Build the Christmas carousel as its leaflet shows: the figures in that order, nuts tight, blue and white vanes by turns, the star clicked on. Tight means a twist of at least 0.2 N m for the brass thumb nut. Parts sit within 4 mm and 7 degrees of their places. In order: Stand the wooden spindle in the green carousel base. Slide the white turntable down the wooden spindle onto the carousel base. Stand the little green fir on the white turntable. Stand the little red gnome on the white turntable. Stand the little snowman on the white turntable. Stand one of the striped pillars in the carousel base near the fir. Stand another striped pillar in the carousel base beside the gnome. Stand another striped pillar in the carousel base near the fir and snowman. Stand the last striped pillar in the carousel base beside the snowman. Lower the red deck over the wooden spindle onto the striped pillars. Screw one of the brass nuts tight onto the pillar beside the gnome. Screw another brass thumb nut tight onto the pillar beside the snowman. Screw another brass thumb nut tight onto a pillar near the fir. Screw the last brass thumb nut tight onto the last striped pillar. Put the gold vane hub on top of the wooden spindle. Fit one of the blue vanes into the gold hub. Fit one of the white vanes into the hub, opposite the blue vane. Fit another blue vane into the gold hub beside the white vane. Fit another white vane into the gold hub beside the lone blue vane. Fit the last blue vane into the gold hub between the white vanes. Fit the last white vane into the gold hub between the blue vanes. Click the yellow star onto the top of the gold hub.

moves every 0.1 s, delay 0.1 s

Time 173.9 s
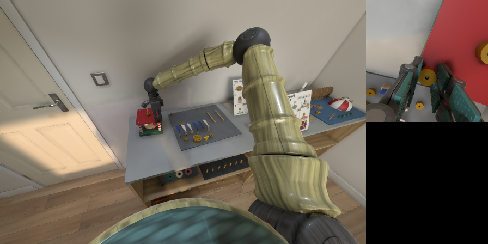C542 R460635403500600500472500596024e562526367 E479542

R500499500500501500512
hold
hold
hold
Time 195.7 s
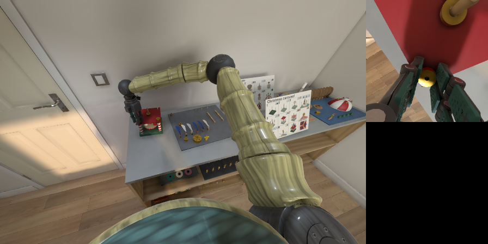C542 R428635397499600500581501441023e542546374 E479542

R500499500500552500500
R500499500500552501500
R500499500501552501500
R500499500501552500500e493482493
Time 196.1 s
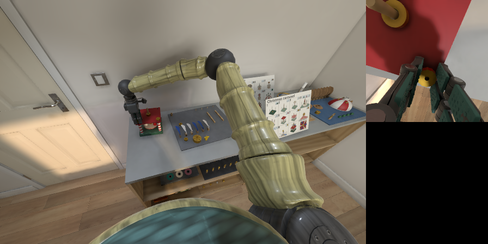C542 R427635397499600500505500400023e539540372 E479542

R500499500500552500500
R500499500501552500500
R500499500501552501500
R500499500500552501500
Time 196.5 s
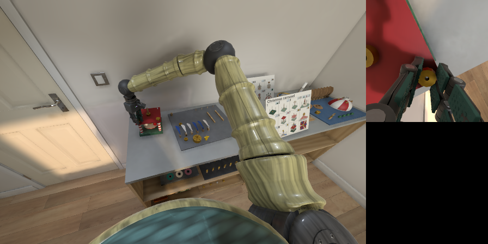C542 R427635397499600501440500420023e537534370 E479542

R500499500500552500500
R500499500500553500500
R500499500501553501500
R500499500501554501500e486478487
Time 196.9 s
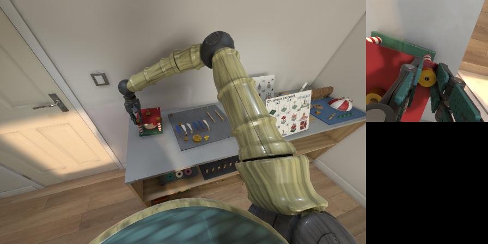C542 R427635397499600501401499487023e533527366 E479542

R500499501500555500500
R500499501500555500500
R500499501501555501500
R500498501501554500500
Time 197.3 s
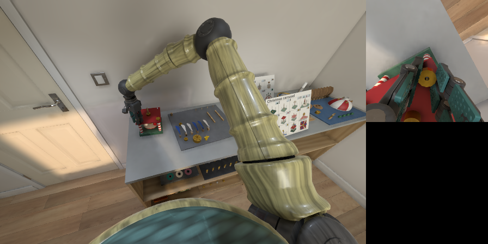C542 R427635397499600501424499565023e526519361 E479542

R500498501501546500500
R500498501501535500511e484484486
R501498501501521500500
R500498500501508500500
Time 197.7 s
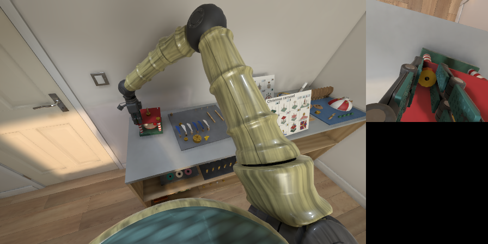C542 R427635397499600501483499598026e519512355 E479542

R500500499
hold
R500500500500491500500
R500500499500479500500
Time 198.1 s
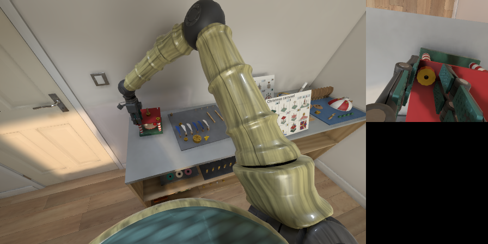C542 R427635397499600502490498599034e518510354 E479542

R500500500500466499500
R500500500500453499500
R500500500500447500500
R500501499500446500500
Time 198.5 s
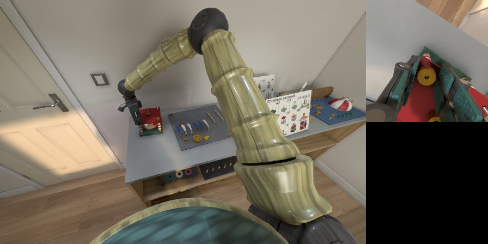C542 R428635397499600501435498576034e526518360 E479542

R500500500500446499500
R500500500500445499500
R499500499500446499500
R500500499500447500500
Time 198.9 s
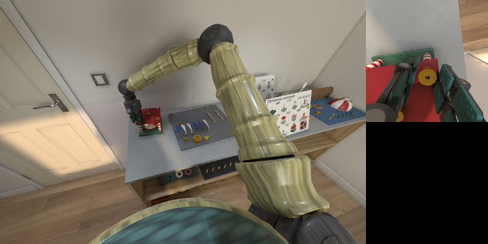C542 R427635397499600501401499514034e531524365 E479542

R500500500500448500500
R500501500500448499500e508515507
R499500500500448499500
R499500499500448499500
